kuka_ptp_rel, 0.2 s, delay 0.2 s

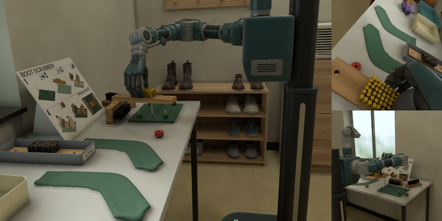R joints 94 29 -94 96 109 -59 -19, 487 68 909, -12 -7 -99, 11 99 -8, 40, tips 16 18 124, 21 74 125, 4 73 125, -12 73 122, -27 71 109. Torso joints 599. Base. Camera 122 1235 1176, 22 -94 -27, -97 -22 -5

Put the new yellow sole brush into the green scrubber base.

PTP_REL {A1 3.42, A2 6.01, A3 -3.79, A4 6.21, A5 -7.85, A6 2.23, A7 16.87}
GRIP(25.3)
